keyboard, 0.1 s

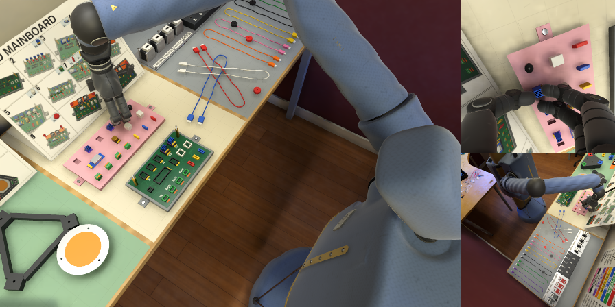R -323 855 644, 2 98 -18, 55 -16 -82, 5, tips 0 -15 159, 15 14 160, -15 10 160. Base. Camera 1618, 2 85 52, 100 -3 0

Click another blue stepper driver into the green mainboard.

> x3 thumb 0 2 0 index 0 -2 0 middle 0 1 0
